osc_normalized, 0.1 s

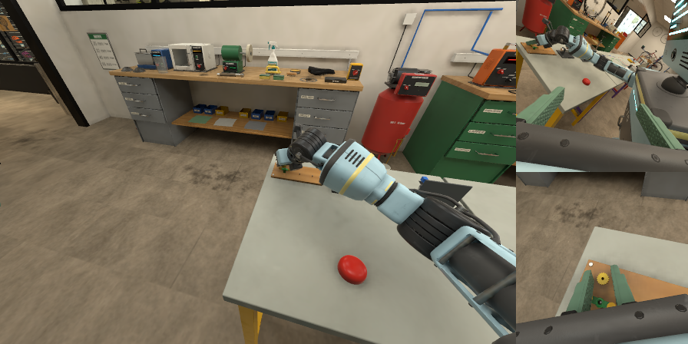R 761 -217 30, 68 5 -73, 7 -100 0, 27. L 341 233 314, 5 -97 -24, -91 -14 38, 110. Base. Camera 213 -16 432, 78 -14 -61, -18 -98 0

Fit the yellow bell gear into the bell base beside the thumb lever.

[0.000, 0.000, 0.000, 0.000, 0.000, 0.000, 0.76, 0.000, 0.000, 0.000, 0.000, 0.000, 0.000, -1.00, 0.000, 0.000, 0.000]
